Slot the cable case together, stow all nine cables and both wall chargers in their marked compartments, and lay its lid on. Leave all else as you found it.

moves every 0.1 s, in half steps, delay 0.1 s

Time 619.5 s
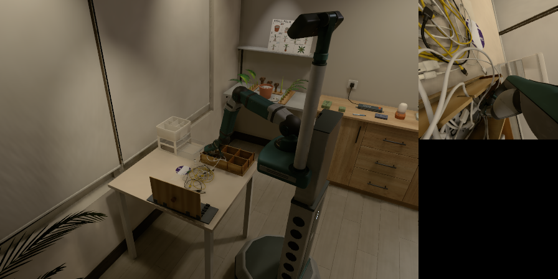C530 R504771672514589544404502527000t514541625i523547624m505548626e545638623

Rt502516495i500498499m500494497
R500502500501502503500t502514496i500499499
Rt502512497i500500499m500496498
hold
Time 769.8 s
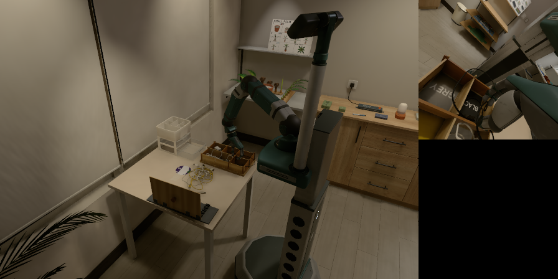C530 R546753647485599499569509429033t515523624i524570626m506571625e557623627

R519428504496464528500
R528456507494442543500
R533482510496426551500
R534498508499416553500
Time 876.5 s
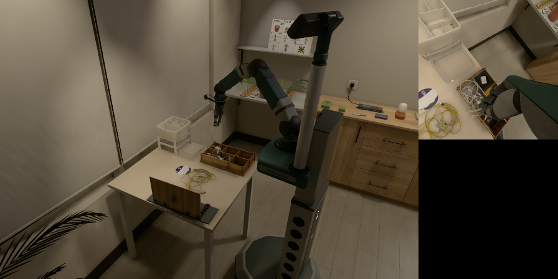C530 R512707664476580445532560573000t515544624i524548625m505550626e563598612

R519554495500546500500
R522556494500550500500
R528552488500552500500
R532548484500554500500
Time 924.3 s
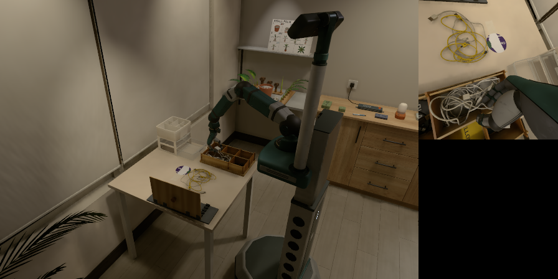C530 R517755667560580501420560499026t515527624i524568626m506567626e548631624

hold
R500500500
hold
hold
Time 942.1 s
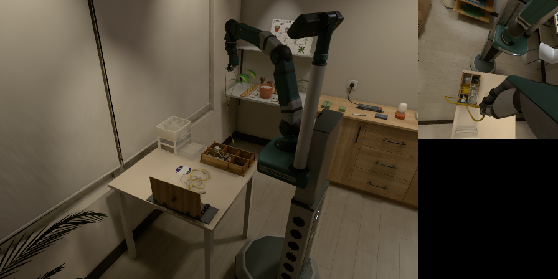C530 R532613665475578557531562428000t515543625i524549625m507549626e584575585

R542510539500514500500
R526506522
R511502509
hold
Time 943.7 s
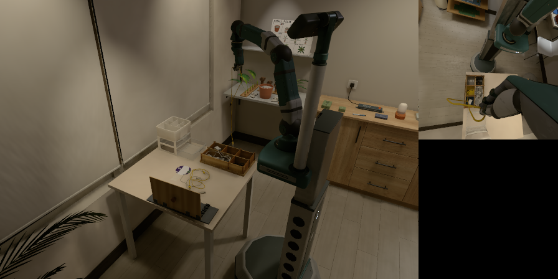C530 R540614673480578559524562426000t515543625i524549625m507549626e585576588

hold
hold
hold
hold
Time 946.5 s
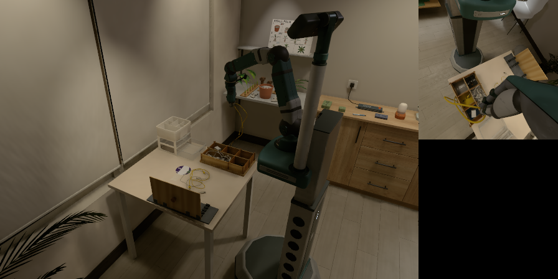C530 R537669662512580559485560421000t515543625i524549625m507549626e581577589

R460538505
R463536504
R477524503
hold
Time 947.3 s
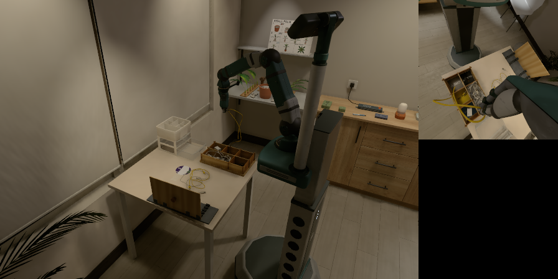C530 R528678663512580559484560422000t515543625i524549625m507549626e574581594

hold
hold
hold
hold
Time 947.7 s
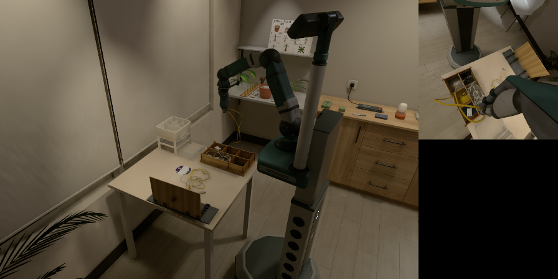C530 R528678663512580559484560422000t515543625i524549625m507549626e574581594

hold
hold
hold
R494510510500534500500
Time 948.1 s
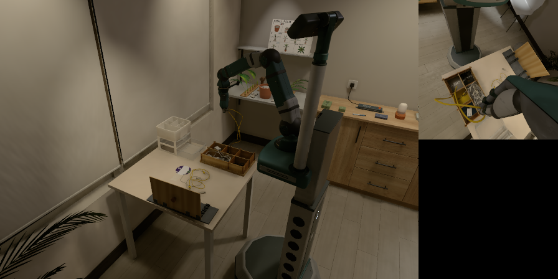C530 R528678663512580559484560422000t515543625i524549625m507549626e574581594

R489518519500568500500
R488524525500584500500
R488524525500584500500
R490522524500582500500
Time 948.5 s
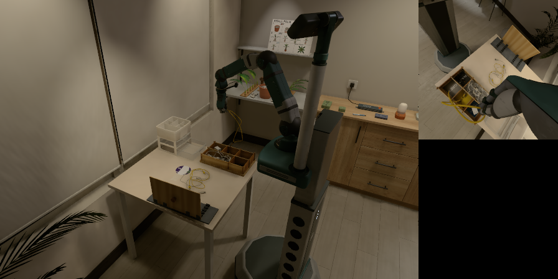C530 R526682666537580547451560437000t515543625i524549625m507549626e569587601

R491524527500582500500
R491526532502576501500
R492530534502568501500
R493530535502554501500
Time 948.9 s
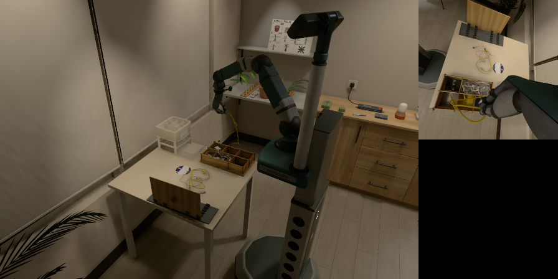C530 R525686670555580524427560468000t515543625i524549625m507549626e566592606

R495528532500540500500
R497516521500522500500
hold
R500500500
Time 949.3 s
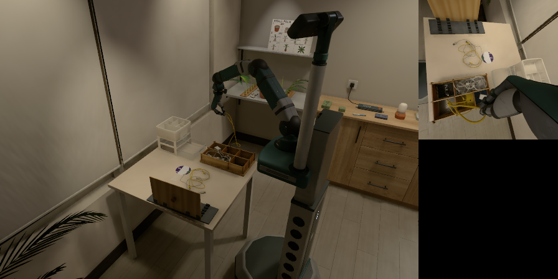C530 R524691676560580506421561491000t515543625i524549625m507549626e564598613

R501500498502498501500
R500500500
hold
hold
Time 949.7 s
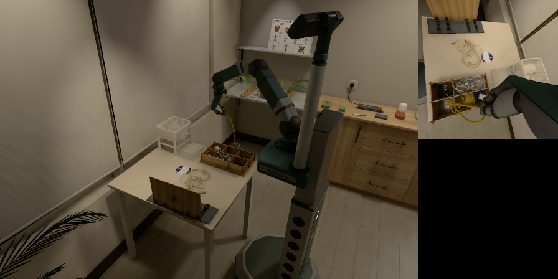C530 R524691676560580507421560491000t515543625i524549625m507549626e564598613

hold
hold
hold
hold
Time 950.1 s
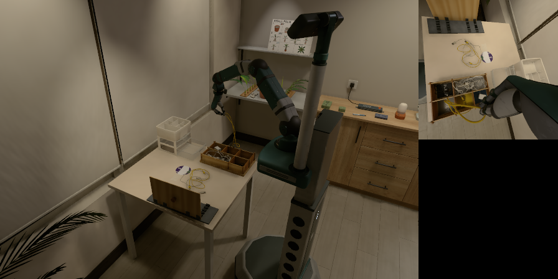C530 R524691676560580507421560491000t515543625i524549625m507549626e564598613

hold
hold
hold
hold
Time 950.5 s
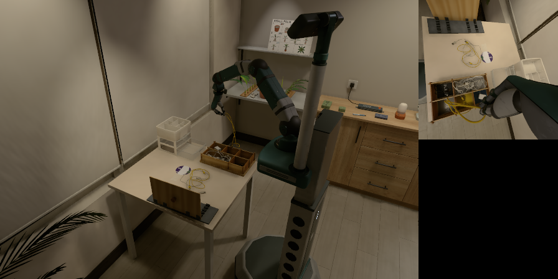C530 R524691676560580507421560491000t515543625i524549625m507549626e564598613

R507520504500496500500
R513542505500494500500
R517554507500492500500
R517552510500500500500
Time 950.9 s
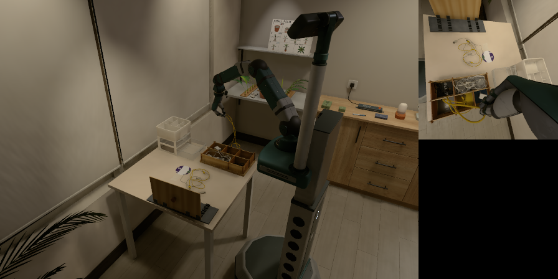C530 R526697677560580508421560489000t515543625i524549625m507549626e564600615

R519546516500528500500
R518542520500560500500
R518534524500582500500
R519526527500594500500
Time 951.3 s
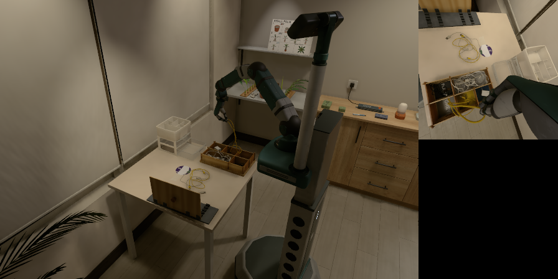C530 R530706680560580492421560510000t515543625i524549625m507549626e564605620

R520522525502598501500
R521520524502598501500
R522522522502596501500
R522522522500596500500
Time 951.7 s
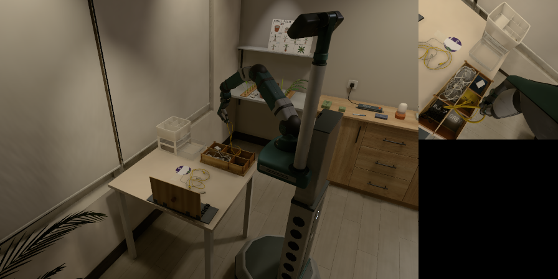C530 R533710683545580459441560554000t515543625i524549625m507549626e567608624

R523522520500598500500
R524522519500598500500
R525522517502598501500
R525522517502598501500
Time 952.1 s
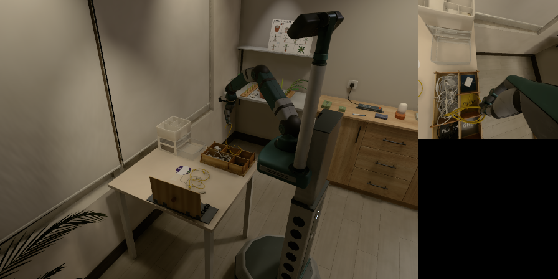C530 R536715687503580440496560580000t515543625i524549625m507549626e572610627

R524522514500598500500
R522522513500596500500
R523524511500598500500
R523524509500598500500
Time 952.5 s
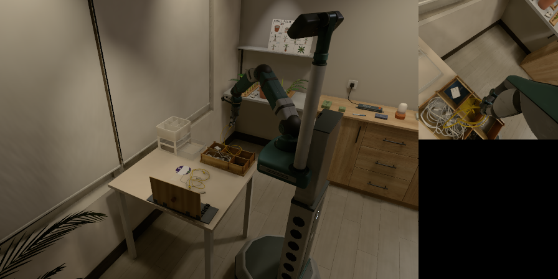C530 R540720690464580452548560564000t515543625i524549625m507549626e575609628

R514530499500592500500i497493497
R507534488500582500500
R497536473500560500500
R491536464500540500500
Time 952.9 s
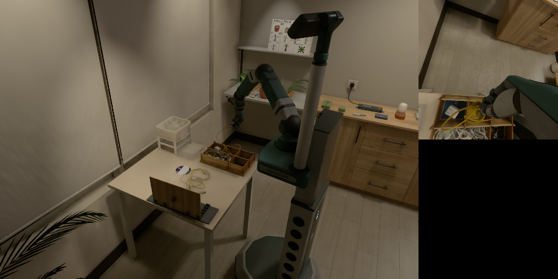C530 R542727691443580482576560524000t515543625i523549625m507549626e575608628

R486536460500528500500
R485538459500524500500
R485540461498526499500
R487542467495530497500
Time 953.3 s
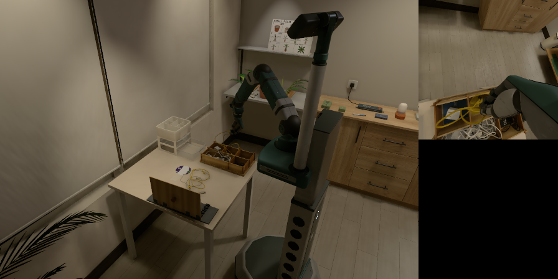C530 R539734683440580494580560507000t515543625i523549625m507549626e571609627

R489546475490540494500
R490550481487546490500
R492552486485550486500
R494552487484550484500
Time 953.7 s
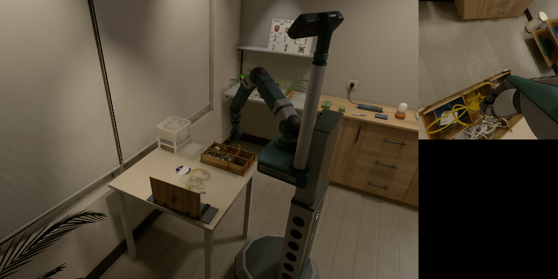C530 R537743679443582504581557484000t515544625i523549625m507549626e568614628

R493554489485548482500
R493554492488544481500
R496554495486536480500
R497552501485530482500
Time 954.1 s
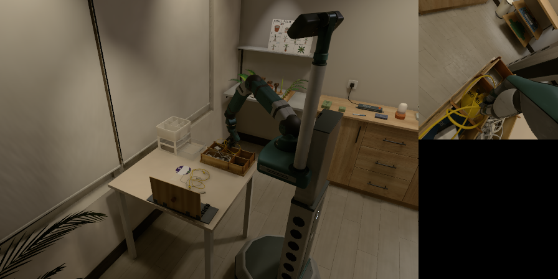C530 R536756677459590513575542448000t515544625i523549625m507549626e561630633

R499554502485526482500
R499554502486524480500
R500554500484522479500
R502552501486520480500
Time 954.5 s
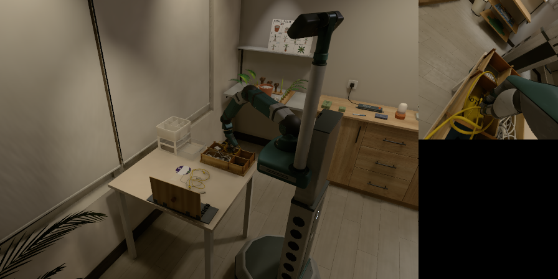C530 R536767677474596509568525431000t515544625i523549625m507549626e559648635

R502534501493514489500
R500512500498506496500
R500500500
R500500500500500500500
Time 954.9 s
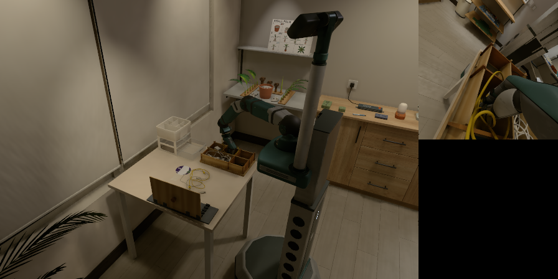C530 R537772676482598506564516425000t515544625i523549625m507549626e558657635

hold
hold
hold
hold
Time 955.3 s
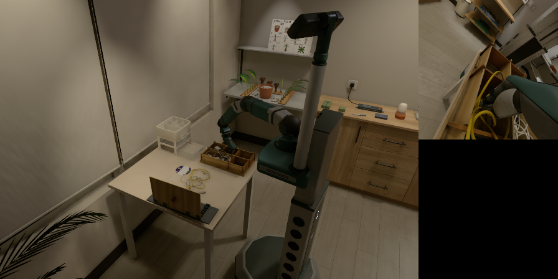C530 R537772676482598506564516425000t515544625i523549625m507549626e558657635

hold
R500498500
R500494500t502515494i499496498m499494496
R500492500t501501498i501505500m500505499
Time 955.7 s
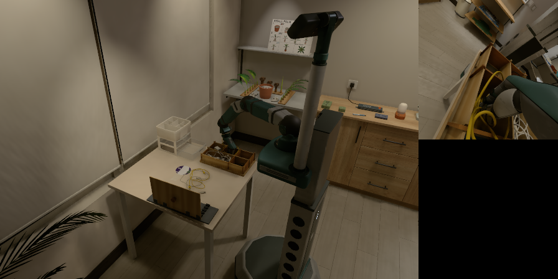C530 R537772677482598506564516425000t515544625i523549625m507549626e558657635

R502492501t500489500i501512501m500513500
R502492501t500483500i501514501m500514500
R500490500t499481500i500513500m499513500
R499488502t500486500i500506500m499506500
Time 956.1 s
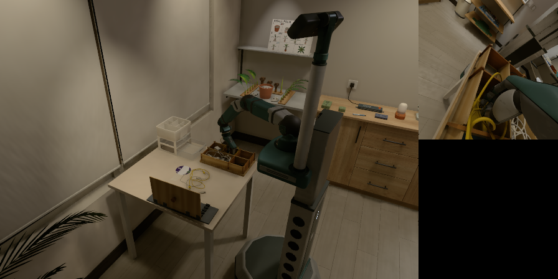C530 R537770677482598506564516425014t515533624i524562626m507562625e558655635

R498486503t500491499
R500480504
R498474503
R494466506t500503500i499497499m500498499
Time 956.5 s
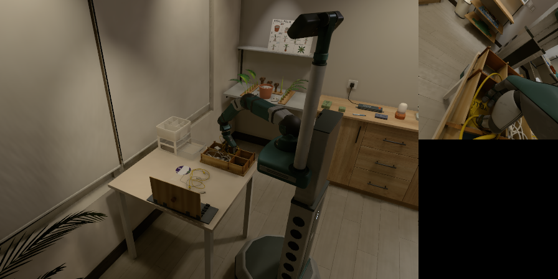C530 R537768677482598506564516425027t516524623i524566626m506566625e559653635

R491462508t500511499i499494498m500495498
R488456512t501518497i499491497m500493497
R488454512500498500500t501516496i499493498m500494498
R492466509t499494502i501506501m500504502
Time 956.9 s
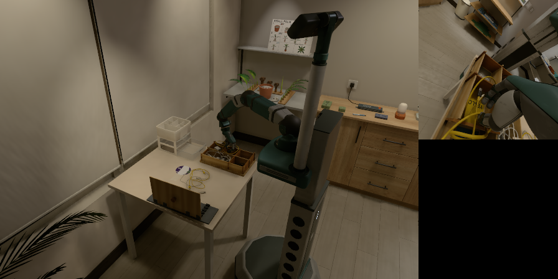C530 R535760679482598506564516425013t516533622i523560624m506562623e558648635

hold
Ri501507502
Rt500496501
Rm500501500
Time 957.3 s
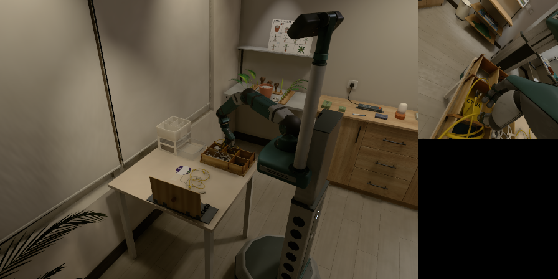C530 R534756680481598506564516425021t515529624i524565625m506565625e558646635

hold
hold
hold
hold
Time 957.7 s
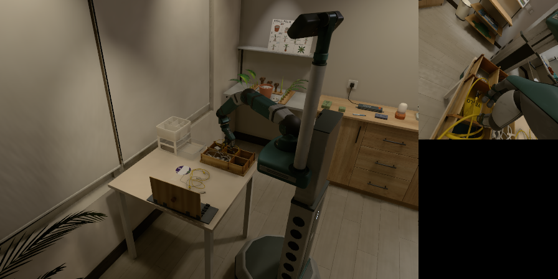C530 R534756680481598506564516425023t515527624i524566625m506566625e558646635

hold
R484494500504492505500
R469490501507484511500
R462486501511480513500
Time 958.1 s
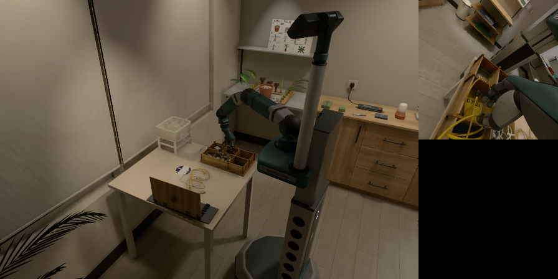C530 R532755680479598507566519428023t515528624i524566625m506566625e557643634

R465484500511480513500
R468478500510478515500
R472474500512476516500
R478468499512474516500
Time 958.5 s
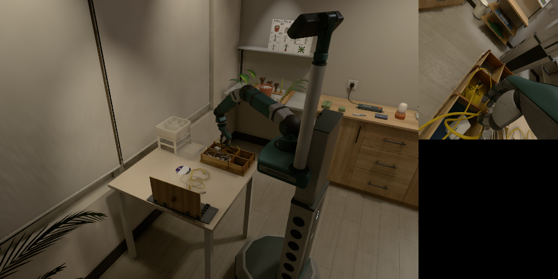C530 R524752680468594509574531440023t515528624i524566625m506566625e556636631

R482464499510474515500
R484464500508472514500
R484464500508472514500
R484464500511472513500
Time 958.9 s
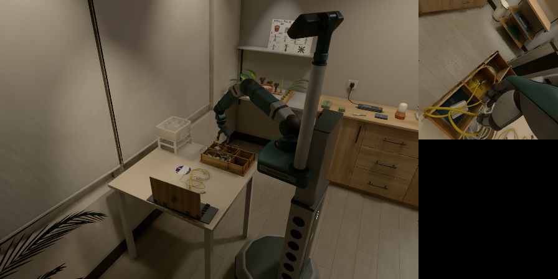C530 R520744680456589508580543458023t515528624i524566625m506566625e556626628

R485466498509474512500
R489478498507484508500
hold
R499500502500500500500
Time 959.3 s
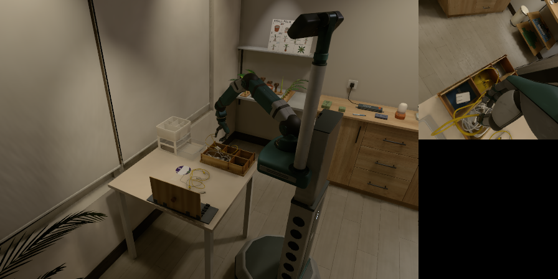C530 R517739680449586507581551472023t515528624i524566625m506566625e557620626

hold
hold
hold
hold
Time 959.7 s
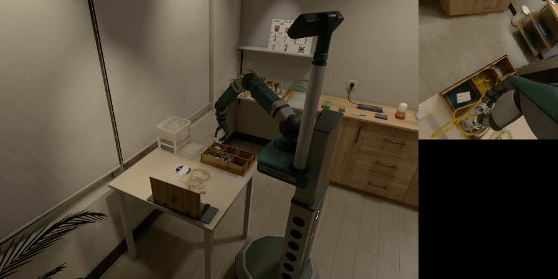C530 R517739680449586507581551472023t515528624i524566625m506566625e557620626

hold
hold
hold
hold
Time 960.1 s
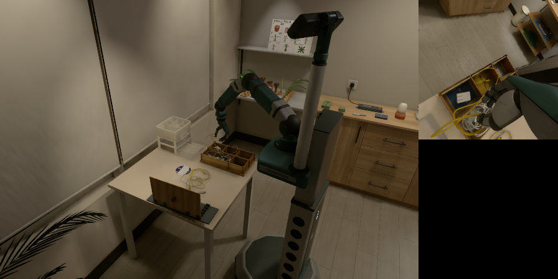C530 R517739680449586507581551472023t515528624i524566625m506566625e557620626

hold
hold
R508512493500466507500t500488500i500512500m500512500
R516522488504430514500t500487500i500513500m500513500
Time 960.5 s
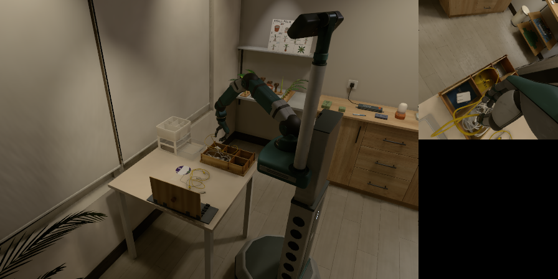C530 R517739680449586507581551472023t515528624i524566625m506566625e557620626

R519528488507412516500
R516526488508410514500
R513524486511406513500
R510518487515402511500
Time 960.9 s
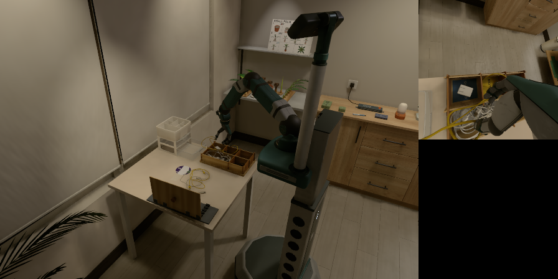C530 R520744676446580475576559527048t515515624i524579626m506579625e560619627

R507514488518400508500
R504510489519402507500
R501508487521402503500
R501506487522408501500
